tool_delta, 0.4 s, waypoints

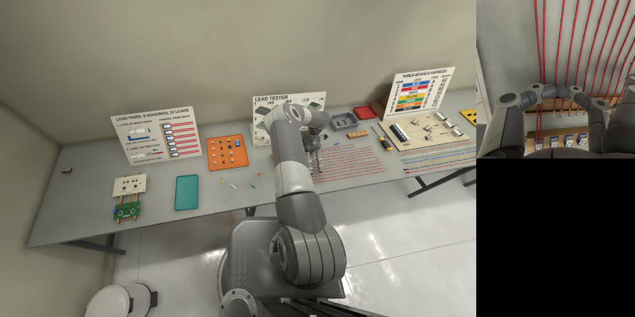R 402 976 614, 4 99 -15, 23 -15 -96, 0, tips 0 -10 159, 30 124 157, 0 8 162, -30 125 157. Base. Camera 988, 0 85 53, 100 0 0

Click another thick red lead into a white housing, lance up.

R490504482502500501500t500517487i500487510m500472478r500487510
